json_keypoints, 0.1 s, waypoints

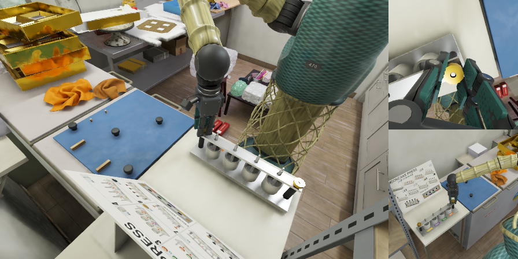R 718 -161 120, -1 0 -100, -56 -83 1, 25. Camera 1092 81 567, -56 -42 -72, -65 76 7
{"arm": {"points": [718.8, -160.9, 240.4, 730.3, -142.8, 120.2, 705.3, -179.6, 120.5]}}

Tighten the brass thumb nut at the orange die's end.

{"arm": {"points": [718.2, -157.3, 241.3, 726.0, -152.2, 121.2, 708.4, -161.9, 121.3]}}
